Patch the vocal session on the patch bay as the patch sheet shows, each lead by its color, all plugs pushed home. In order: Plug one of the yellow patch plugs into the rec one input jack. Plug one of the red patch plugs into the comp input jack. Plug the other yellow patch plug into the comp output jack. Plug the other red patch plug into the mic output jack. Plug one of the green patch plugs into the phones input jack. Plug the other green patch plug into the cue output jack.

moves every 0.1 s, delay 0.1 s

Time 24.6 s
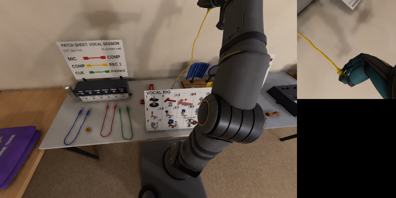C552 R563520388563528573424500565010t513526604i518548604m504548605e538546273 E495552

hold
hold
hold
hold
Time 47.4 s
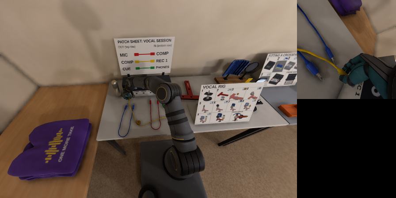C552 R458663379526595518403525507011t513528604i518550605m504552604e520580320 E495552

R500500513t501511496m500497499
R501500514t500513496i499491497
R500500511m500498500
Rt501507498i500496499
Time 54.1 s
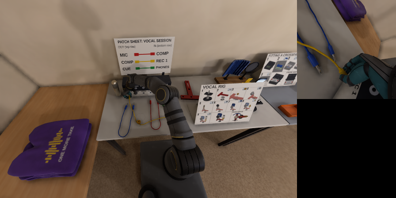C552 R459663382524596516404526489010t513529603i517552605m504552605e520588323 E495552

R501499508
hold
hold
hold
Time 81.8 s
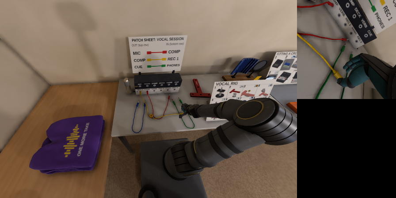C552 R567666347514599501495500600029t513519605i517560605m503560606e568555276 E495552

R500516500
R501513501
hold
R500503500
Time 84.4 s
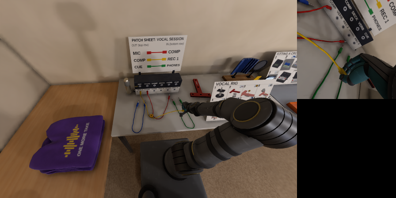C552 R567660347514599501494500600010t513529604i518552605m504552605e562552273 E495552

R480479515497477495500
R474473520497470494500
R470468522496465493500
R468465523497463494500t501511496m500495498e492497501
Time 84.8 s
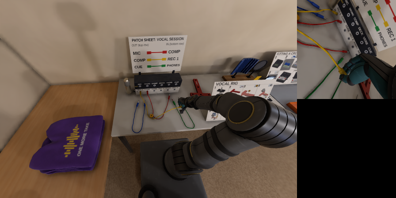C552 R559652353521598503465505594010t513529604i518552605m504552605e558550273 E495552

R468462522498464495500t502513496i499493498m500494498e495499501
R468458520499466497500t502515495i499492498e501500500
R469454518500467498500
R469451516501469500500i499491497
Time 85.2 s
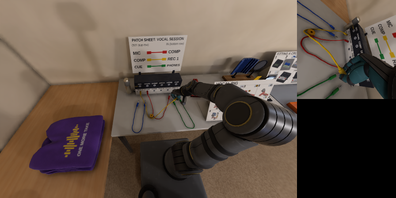C552 R548638361525596510429511569010t514530604i518553605m504552605e556549273 E495552

R469451516502470502500t500513495
R469456516502471502500
R468464517501471502500
R466481519500472501500
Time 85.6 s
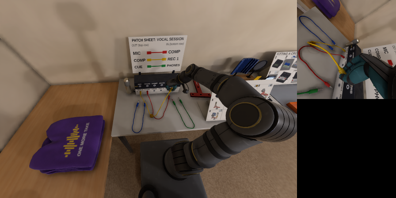C552 R536621367518596520408509538009t514530604i517553605m504551605e559551274 E495552

R464498521499474500500
R463518523499476499500
R464531524498479498500
R468542523496483497500
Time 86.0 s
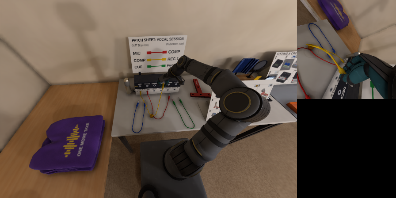C552 R523622374511596524401510507009t514530604i517553605m504551605e564557288 E495552

R474547523495488496500
R482548522494493496500
R489544520495497497500
R494534517497500498500
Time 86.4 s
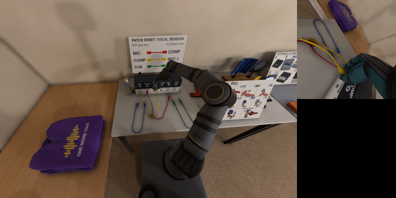C552 R515636381512597519401514492009t514530604i517553605m504551605e562569306 E495552

R497523514498501498500
R499512510t499514495
R500505507t499511496i501493498
Rt498509497i501494498m500495498
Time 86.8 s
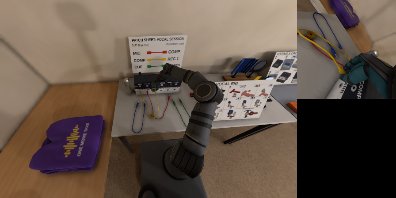C552 R513647387515598515402516491009t514530604i517553605m504551605e559576314 E495552

Rt499509497
hold
Ri500495499
hold
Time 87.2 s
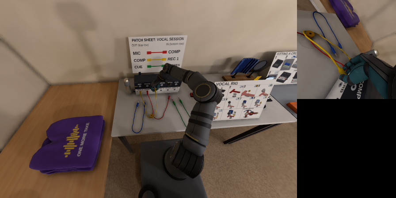C552 R513647387515598516402516491010t513529604i518552605m503551605e559577315 E495552

hold
R500500500
hold
R500500499
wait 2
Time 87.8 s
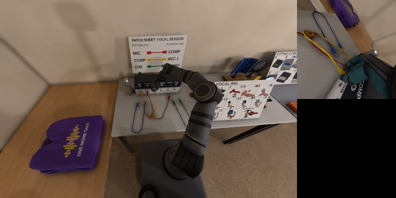C552 R513647387515598516402516491010t513529604i518553605m503551605e559577315 E495552

hold
R500499502499499500500
R500499505498498500500
R500499509497498500500
R501499511497498500500
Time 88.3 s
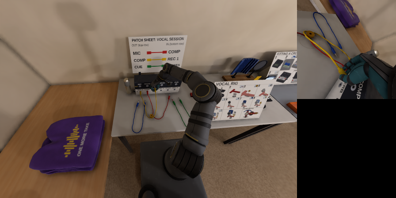C552 R513647388514598515402516490010t513529604i518553605m503551605e558577315 E495552

R500499512
R500500512499499500500
R499500511
R500500510
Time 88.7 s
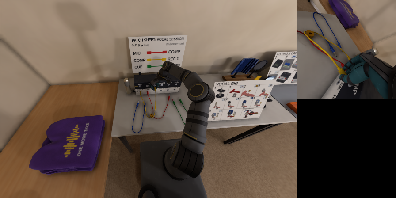C552 R513647392514598512402516488010t513529604i518553605m503552605e555582319 E495552

Rt499512496i499494498
Rt499513495i499493497m500494497
Rt499514494i499492497
hold
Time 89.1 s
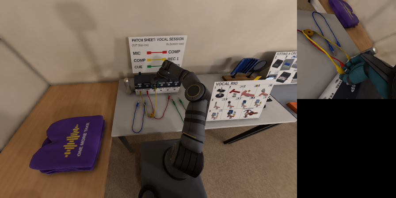C552 R513646394514598512402515487009t514530604i518552605m503551605e554584321 E495552

Rt499514495
Rt499510496i499494498m501495498
Rt500503499i500498499m500498499
R500500501t500499500i500501500m500501500
R501500500t500499500i500501500
R501501497t499499500i500502500m500502500
R501502489502501500500t499498500i500502500m500502500
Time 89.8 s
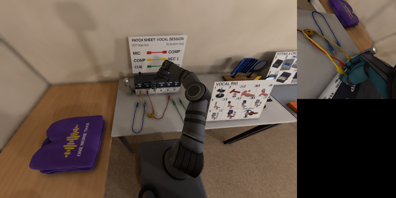C552 R513646394514598512402516488012t515528604i518554605m503553605e554584320 E495552

R501503481504502501500i500502500m500502500
R502503475506503501500i500501500
R502503474506503501500i500499500
R501502482t500499500i500499500
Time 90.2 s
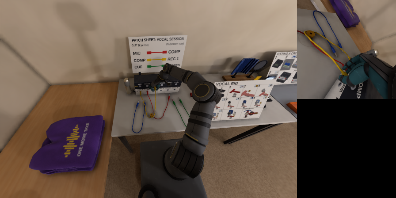C552 R513648387514598517402516491016t514527604i518556605m503555605e558578315 E495552

Rt499498500
R500500498t499497500i500501500m500501500
Rt499500501i499498501m500498501
Rt499503501i499496501m500496501
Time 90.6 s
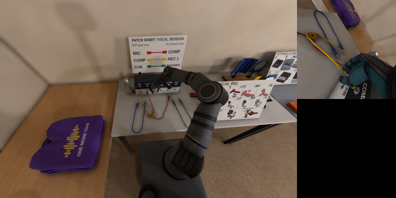C552 R513648384514597519402516492018t513525604i518555605m503555605e561574311 E495552

Ri500495500
Rt500505500i500493499m500494500
Rt500505500i500493500m500494500
Rt500505500i500494500m500494500
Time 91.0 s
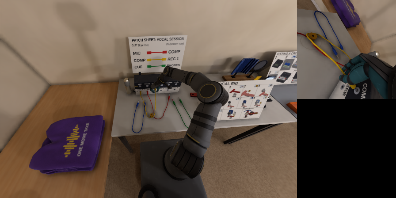C552 R513648384514597519402516492008t513529605i518549605m503550606e561574311 E495552

Rt500505500i500494500m500494500
Rt500505500i500494499m500494499
Rt500506500i500493498m500499499
Ri500493498
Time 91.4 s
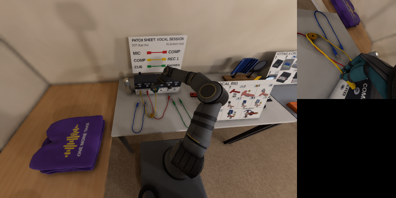C552 R513648384514597519402516492001t513532606i518544606m503545607e561574311 E495552

Rt501515495i499489496m501492497
Rt502524489i498484493m501488495
Ri497484493
Rt502525489m501489495
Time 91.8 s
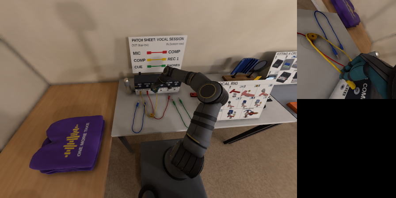C552 R513648384514597519402516492000t513532606i517542606m503544606e561574311 E495552

Ri499484492
Rt503526489
Rt503527488i498484492
Rt503528488i498483492m499489494
R501500501t503528487
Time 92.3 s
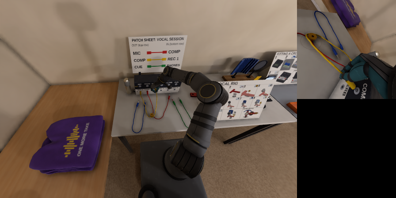C552 R513648384514597519402516492000t513532605i517542605m505544606e561574311 E495552

R501500503t503529487i498482491m500488494
R500500505t503530486
R500500508t504534483i497480489m503488493
R500500511t505537479i497477487m503487492
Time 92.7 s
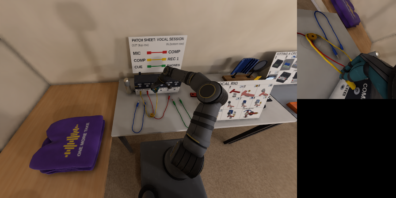C552 R513648384514597519402515492000t513532606i518541605m501542606e561574312 E495552

R501500512t505540476i496475485m503486491
R501499511t506542473i496473483m503484491
R501500510m502484490
hold
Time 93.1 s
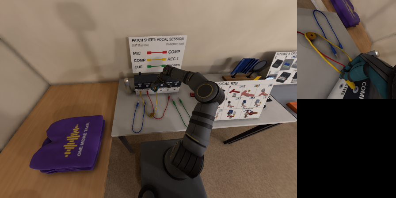C552 R513648387514597518402515492000t513532605i518541605m503543606e560576314 E495552

hold
hold
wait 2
R502500508
R502500510
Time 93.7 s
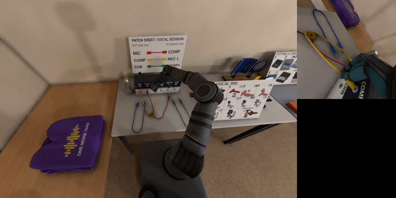C552 R513648388514597518402515492000t513533605i518541605m503542606e559576315 E495552

R501500511
R501500512
hold
hold
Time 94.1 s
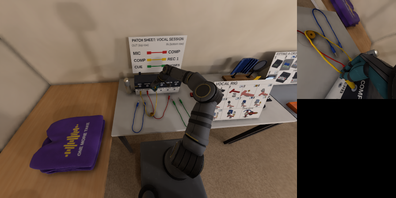C552 R513648389514597519402515492000t513533605i518541605m503542606e559577316 E495552

R502499505
hold
hold
R502500506
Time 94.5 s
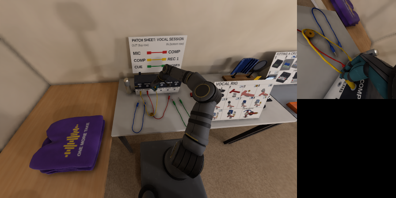C552 R513648389514597519402515492000t513533605i518541605m503543606e559577316 E495552

R502500507
R501500508
hold
hold
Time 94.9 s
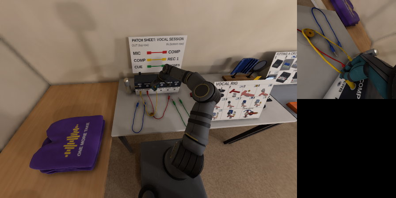C552 R513648390514597518402515492000t513533605i518541605m503542606e558578316 E495552

Rt506541474
R502500505t503530484i498483491m501492495
R502500503t501506496i499502499m500508500
R502500502t500488499i500516500m500513500
R501499500t500485499i500521500m501515499
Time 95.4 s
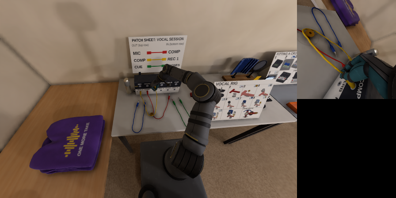C552 R513648390514597519402516492000t513534604i518543605m503546606e558578316 E495552

R500498498t498482500i500519499m501512499
R500496496t499491500i500507499m501506499
R500490495t500498500i500499500m500502500
R499483493501500501500t500499501i500500501m500503501
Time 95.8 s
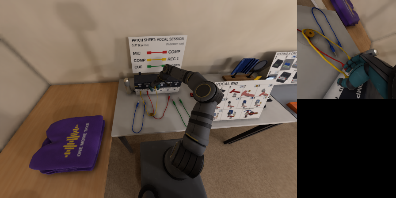C552 R513647389514597519402515492031t513518604i518562604m504560605e559577315 E495552

R498478485503500504500t500496501i500503501m500505501
R497478474505500507500i500504500m500505500
R495484458505499511500
R493492445505499512500e531480455
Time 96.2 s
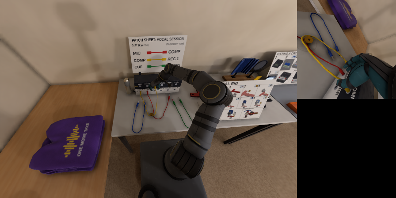C552 R512640382509597524401511493037t513515605i518564605m504564606e562571309 E495552

R492499437502499510500
R491504435499500507500
R491511438495500503500
R491520444493500501500
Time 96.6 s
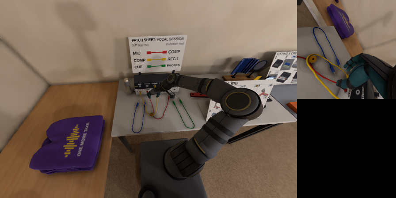C552 R508640361498596526400500493038t513514605i518565605m504565605e571564293 E495552

R493530457492499499500
R495537471493500499500
R498539485
R499537494
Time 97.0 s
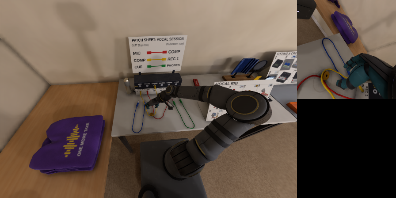C552 R506651346498598518400500493038t513514605i518565605m504565605e572562289 E495552

R500529498
R500520500
R501511500
hold
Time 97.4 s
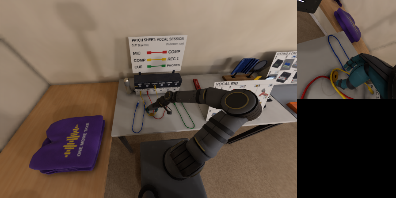C552 R505661345498598517400500493038t513514605i518565605m504565605e573567294 E495552

hold
R500499500
hold
hold
hold
R500499501
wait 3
R500504501499498496500t500502500i500499500m500498500
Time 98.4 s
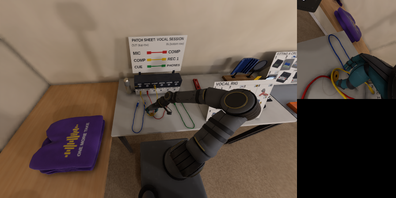C552 R505661345498598517400500493038t513514605i518565605m504565605e573567295 E495552

R500509501498497493500
R499515500498496491500
R499518500498496492500i500499500
R500519500
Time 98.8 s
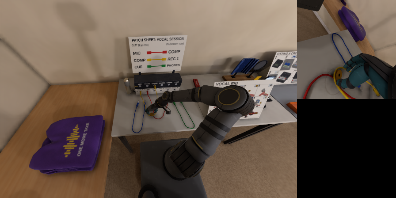C552 R506665345506599516401507489035t513516605i518564605m504563605e569566298 E495552

R500517500
R501512500500500499500
R500507500
hold
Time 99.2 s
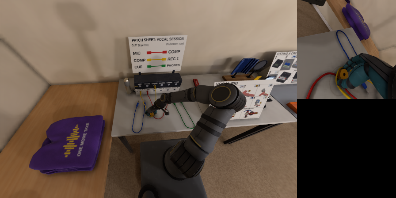C552 R505670345509599515401510487035t511516605i518563605m504563605e567568302 E495552

Rt502500500
Rt502504500i500499501m500497500
Rt502506500i500496501m500495500
Rm500495500
Rt502506500i500495500m500495500
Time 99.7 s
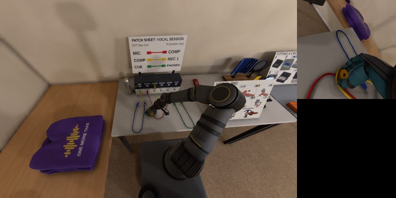C552 R505670345508599515401510487030t511518605i517561606m504560605e566568303 E495552

Rt502505499i500496499m500499500
Rt502512497i500492498m500497499
Rt502518495i500488497m500495498
Rt502517495i500487497m500494498
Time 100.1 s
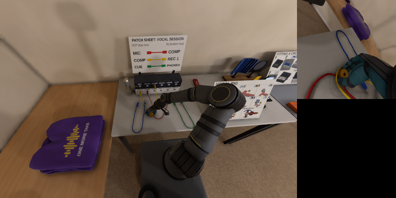C552 R505670345508599515401510487024t513522604i517559605m503558605e567568303 E495552

hold
R502500501
R502497503
R501491505
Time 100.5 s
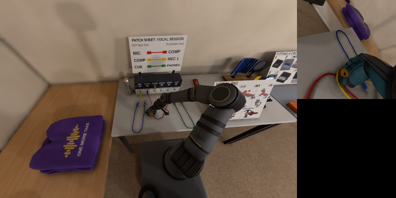C552 R505670345508599515401510487023t513523604i518558605m503558605e567568303 E495552

R500484505t501513497i500491498
R500477504t501510498i500494499m500495499
R500474503
R500476502
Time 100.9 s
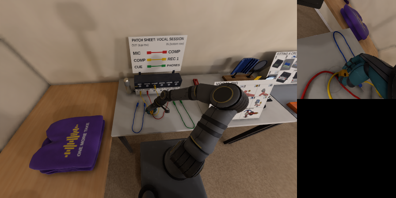C552 R505665347509598515401511487021t513524604i518556605m503558606e566566301 E495552

R500482501
R500490500
Rt501511497i499494498
hold
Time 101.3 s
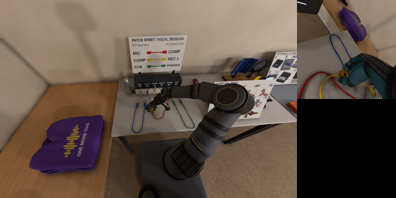C552 R505659347509598515401511487021t513524604i518556605m503558606e565563297 E495552

R501499501t500510497
hold
Rt500511497m501495498
R500500499t501513496i500493498m501494498
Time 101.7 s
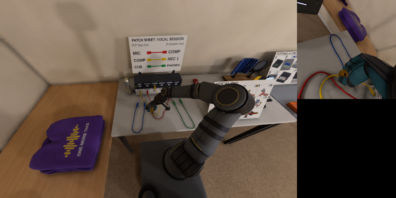C552 R505658347509598515401511487021t513523604i518555605m503558606e566563297 E495552

R500501494t501514496i500492498
R500503488
R499505479t501514496i499492498
R498507473
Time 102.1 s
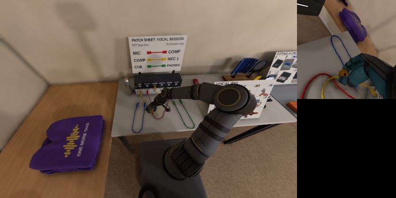C552 R505659344509598515401511487020t513524604i518555605m503558606e566562296 E495552

R499511470i499493498
R499514473t501511497i499494498m500495498
R499517479t500508498i500496499
R499518487m500496499
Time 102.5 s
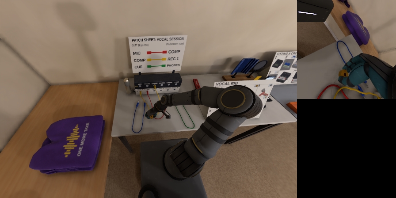C552 R505663334509598515401511487021t513524604i518555605m503558606e566561293 E495552

R500516493t500509498i500495499
R500514497t501512497i499494498m500495498
R500510499t501513496i499493498m501494498
R500507501t500508498i500496499m500496499
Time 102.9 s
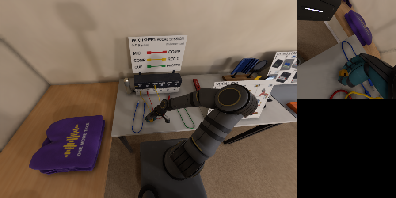C552 R504669331509598515401511487021t513524604i518556605m503558606e567563296 E495552

Rt500502500i500499500m500499500
Rt500499500i500501500m500501500
Rt500499500i500502500m500502500
Rt500499500i500503500m500503500
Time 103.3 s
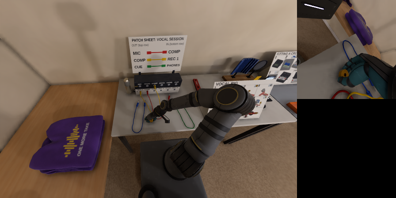C552 R504671332509598515401511487023t513522605i518556605m503559606e567563297 E495552

Rt500498500i500503500m500503500
Rt500494500i500506500m500505500
Rt500493500
Ri500504500
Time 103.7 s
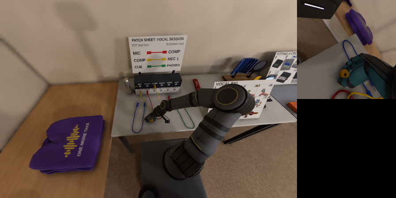C552 R504671332509598515401511487031t513518604i518561605m503563606e567564297 E495552

hold
Rm501500500
hold
hold
Ri500501500
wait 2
R500498500
R500493500
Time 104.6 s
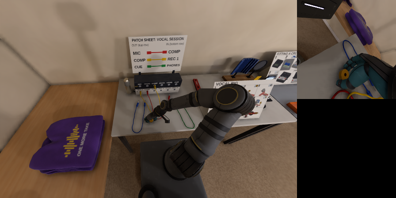C552 R504671332509598515401511487038t513514604i518565605m504565606e567564297 E495552

R500487500
R501478500
R501472500
R501473500
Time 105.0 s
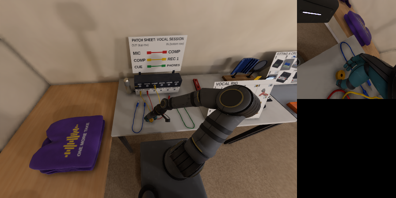C552 R504665331509598515401511487038t513514604i518565605m504565606e567561294 E495552

R500479500
R500488501
hold
hold
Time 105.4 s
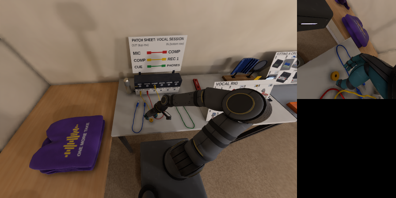C552 R504658331509598515401511487038t513514604i518565605m504565606e566558288 E495552

hold
R503493504501500502500t500503500i500498500m500496499
R507485509503501504500t500505500i500496500m500495499
R514472517505503507500
R520462525507505510500t500501500i499500500m499500500
